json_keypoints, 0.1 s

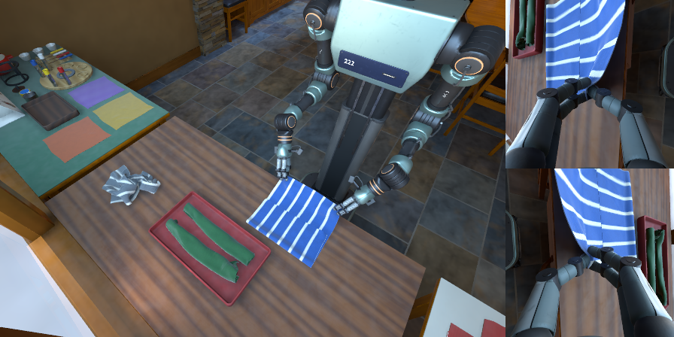R 393 -116 857, 52 41 -75, 83 -1 56, 0, tips 0 -5 143, 12 5 145, -12 4 144. L 395 137 857, 51 -42 -75, -83 0 -56, 0, tips 0 5 143, 12 -6 145, -12 -6 145. Base. Camera 979 168 1724, -49 -38 -78, -61 79 0
{"right": {"points": [331.2, -165.5, 946.7, 384.8, -116.0, 850.9, 401.3, -116.2, 862.2], "thumb": [0.0, -5.4, 142.6], "index": [11.5, 4.6, 144.8], "middle": [-11.5, 4.0, 144.0]}, "left": {"points": [334.3, 188.2, 947.2, 386.8, 137.3, 851.5, 403.4, 137.3, 862.6], "thumb": [0.0, 4.6, 142.8], "index": [11.5, -6.0, 144.7], "middle": [-11.5, -6.0, 145.1]}, "base": [0.0, 0.0, 0.000]}

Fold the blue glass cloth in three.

{"right": {"points": [348.3, -166.5, 960.0, 395.4, -115.8, 861.5, 412.6, -115.9, 871.7], "thumb": [0.0, 8.7, 134.6], "index": [11.5, -8.1, 138.8], "middle": [-11.5, -5.8, 139.0]}, "left": {"points": [350.7, 189.5, 959.9, 397.6, 137.3, 862.0, 414.7, 137.3, 872.3], "thumb": [0.0, -10.0, 134.7], "index": [11.5, 5.2, 139.4], "middle": [-11.5, 6.1, 139.3]}, "base": [0.1, 0.0, 0.000]}
